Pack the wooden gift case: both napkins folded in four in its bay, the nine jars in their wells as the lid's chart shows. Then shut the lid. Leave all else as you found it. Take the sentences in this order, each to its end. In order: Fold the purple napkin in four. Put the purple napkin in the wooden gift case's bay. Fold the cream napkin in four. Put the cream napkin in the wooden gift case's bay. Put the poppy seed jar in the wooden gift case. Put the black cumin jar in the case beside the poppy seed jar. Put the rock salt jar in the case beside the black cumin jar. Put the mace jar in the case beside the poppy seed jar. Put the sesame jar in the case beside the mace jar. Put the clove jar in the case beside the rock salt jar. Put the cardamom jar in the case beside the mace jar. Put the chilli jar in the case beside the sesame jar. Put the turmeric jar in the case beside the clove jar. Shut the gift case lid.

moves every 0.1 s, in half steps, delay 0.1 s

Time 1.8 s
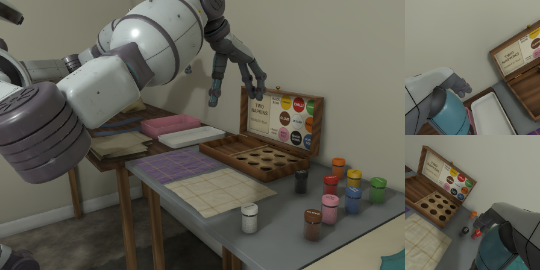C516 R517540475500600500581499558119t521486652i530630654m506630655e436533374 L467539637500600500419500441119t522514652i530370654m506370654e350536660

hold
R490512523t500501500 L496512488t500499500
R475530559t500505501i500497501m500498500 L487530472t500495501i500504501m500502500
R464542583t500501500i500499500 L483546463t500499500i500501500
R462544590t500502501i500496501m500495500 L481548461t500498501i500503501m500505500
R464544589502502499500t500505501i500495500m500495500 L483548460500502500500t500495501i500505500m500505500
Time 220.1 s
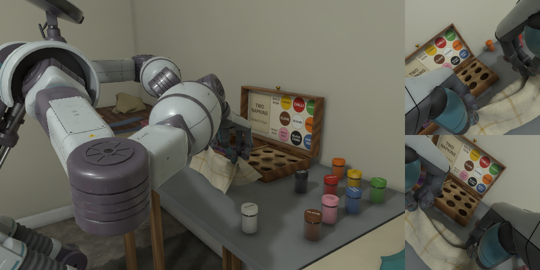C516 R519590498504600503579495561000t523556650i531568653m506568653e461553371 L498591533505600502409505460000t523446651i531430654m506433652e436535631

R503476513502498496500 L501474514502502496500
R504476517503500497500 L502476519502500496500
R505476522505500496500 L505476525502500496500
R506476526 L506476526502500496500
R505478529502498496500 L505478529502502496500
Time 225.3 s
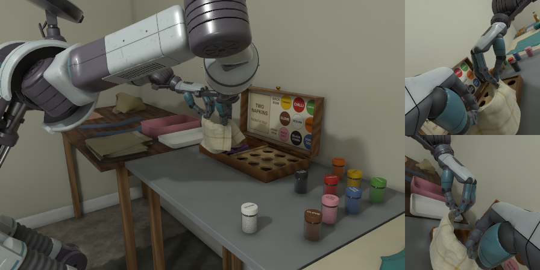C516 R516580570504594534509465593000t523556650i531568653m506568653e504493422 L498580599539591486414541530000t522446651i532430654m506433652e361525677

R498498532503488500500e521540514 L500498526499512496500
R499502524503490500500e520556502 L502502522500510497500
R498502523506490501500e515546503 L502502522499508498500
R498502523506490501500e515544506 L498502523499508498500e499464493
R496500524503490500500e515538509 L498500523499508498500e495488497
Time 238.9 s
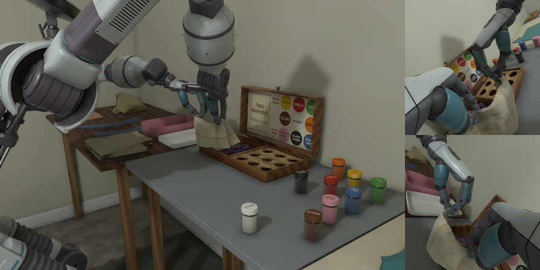C516 R509579567507597525528474593000t523557650i531568653m506567653e488449454 L490580597529596496405530513000t522446651i532430654m506433653e361542677

R491506474494516502500e484484500 L482504465502474512500i497518493
R496502488e491490502 L485502471500476510500
Re498496504 L490504485501486507500
Li500519492
Lt504477490
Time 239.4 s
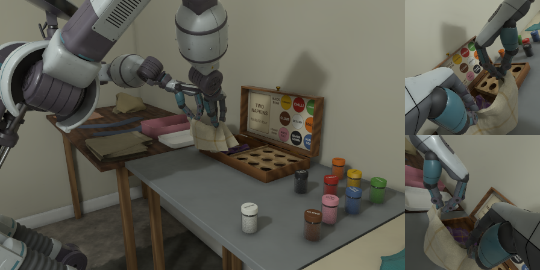C516 R508580563508597522535477591000t523557650i531568653m506567653e486447454 L487580591523597500403523498000t521446651i529430654m506433652e369542675

L498500501500500500500
hold
L500500500
hold
hold
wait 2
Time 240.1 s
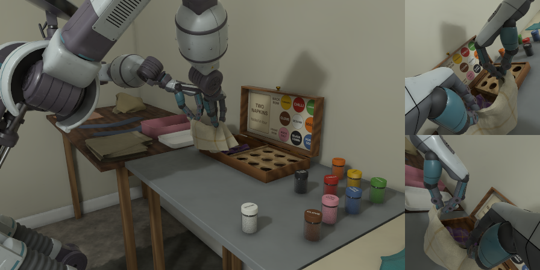C516 R508580564508597522535477591000t523557650i531568653m506567653e486447454 L487581592523597500403523498000t522446651i531430654m506433653e369542675

hold
R502500499504500512500
R504500499506498521500e529550440
R507502497502492519500e522540454
R504500499493486513500
R501498504486484509500
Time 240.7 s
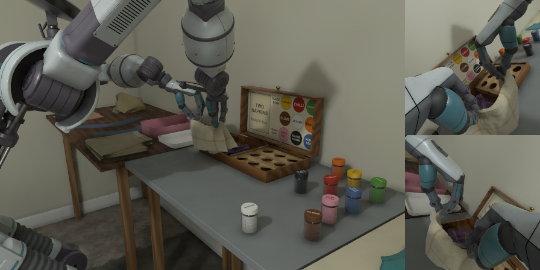C516 R509580563496597523534480592000t523557650i531568653m506567653e491454446 L487581591523597500403523498000t522446651i531430654m506433653e369542675

R501498507485484507500
R501500504485484507500e516520497
R503500503483484508500
R504500502483486508500e518522501
R503500503485490507500e517520505
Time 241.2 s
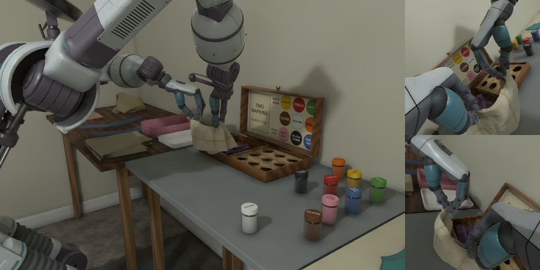C516 R508580564487599508521495598000t523557650i531568653m506567653e494459447 L487581592523597500403523498000t522446651i531430654m506433653e369542675

R500498503490496503500
hold
hold
hold
hold
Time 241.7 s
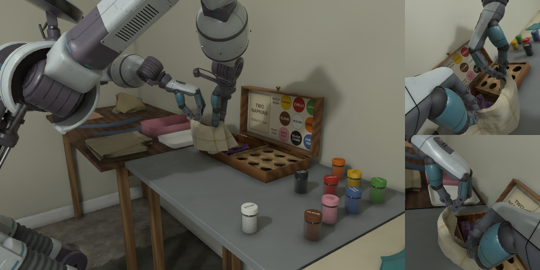C516 R508580564485599501518502598000t523557650i531568653m506568653e495459448 L487581592523597500403523498000t522446651i531430654m506433653e369542675

hold
Re510520484
Re517534473
Re519540469
R502502499e519542469
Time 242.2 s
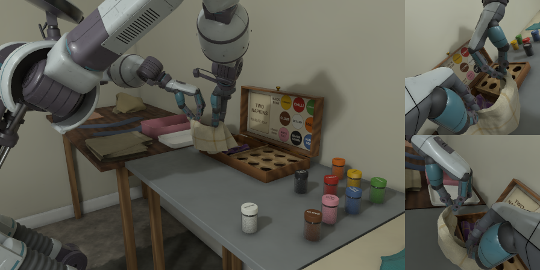C516 R508580564485599501518502598000t523557650i531568653m506568653e498465443 L487581592523597500403523498000t522446651i531430654m506433653e369542675

Re520548468
Re521552465
Re521558465
Re521562465
R500500500501498502500e521566465
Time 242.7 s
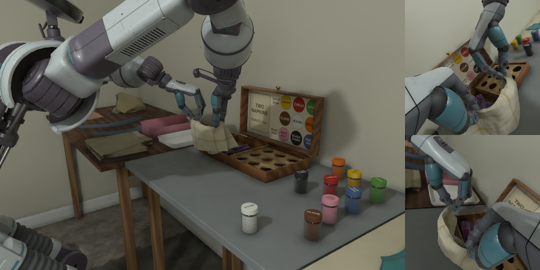C516 R508580564485599501518502598000t523557650i531568653m506568653e503478435 L487581592523597500403523498000t522446651i531430654m506433653e369542675

Re520572468
Re519574472
Re515570475
Re514568476
Re512564480
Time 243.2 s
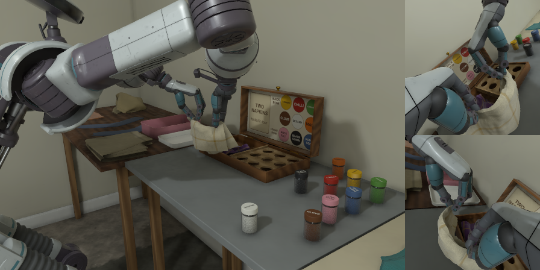C516 R509580564484599501517501599000t523557650i531568653m506568653e507496427 L487581592523597500403523498000t522446651i531430654m506433653e369542675

Re508548488
hold
hold
hold
hold
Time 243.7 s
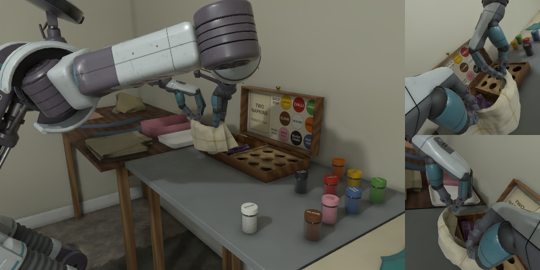C516 R509580564484599501517501599000t523557650i531568653m506568653e508502426 L487581592523597500403523498000t522446651i531430654m506433653e369542675

hold
R501500486500510497500 L501500489501496502500
R502500470499518496500 L501500476501492502500
R502500458501522494500 L502500465501490504500e547496488
R503500453499522493500 L503500459499488506500e554494484
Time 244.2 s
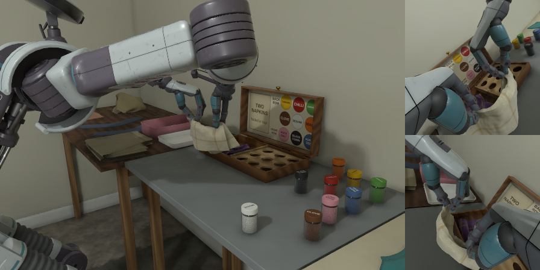C516 R509580560486599502525501597000t523557650i531568653m506567653e507502422 L487581589522597501403522494000t522446651i531430654m506433653e372542674

R504500451499522493500 L504502458499488506500e559492481
R503502449498520494500 L505502455499488506500e562496478
R501504448499520496500 L505502452499486506500
R503502446499522496500 L507500451499486506500
R503502443499522496500 L505500449499486506500
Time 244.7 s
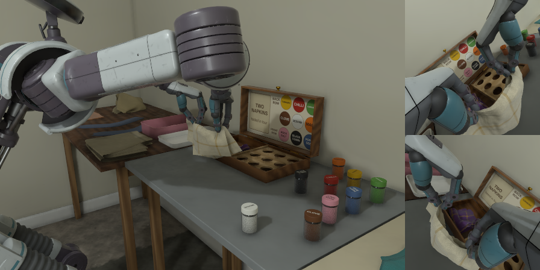C516 R510580547492600505544499590000t523557650i531568653m506567653e500506408 L488581577517598502403517483000t522446651i531430654m506433653e387542669

R505500442499520493500 L505502449499484506500
R503502443499520493500 L505502449499484506500
R502502445498522494500 L505502452501486507500e567492461
R502502445498522494500 L506502454499486506500e563490460
R503500449498520494500 L505502455499486506500
